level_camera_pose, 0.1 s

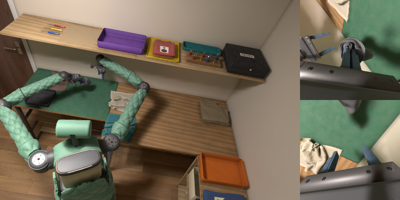R -298 1356 1517, 0 100 0, -59 0 81, 69. L -448 1349 1411, 64 61 47, -70 72 1, 4. Base. Camera 1547, 11 73 68, 99 -15 0
R425839629500600500441500581069 L388837603564561547430572501004 B500500500

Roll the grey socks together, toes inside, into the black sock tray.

L388835602563562546434575489002
